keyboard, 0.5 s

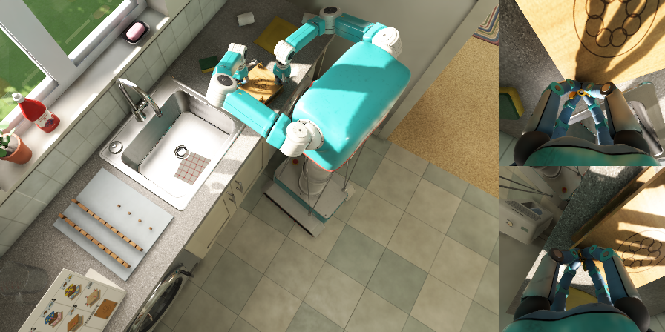R 113 1354 944, -2 100 1, -74 -2 67, 8, tips 0 -9 122, 11 0 122, 0 12 123, -10 0 122. L -80 1354 941, 0 100 1, 92 0 -39, 8, tips 0 10 123, 12 0 123, 0 -11 122, -11 0 123. Base. Camera 1438, -2 93 35, 100 3 0

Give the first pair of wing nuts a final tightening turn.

R> e1 x8 L> f2 w1 e2 x8
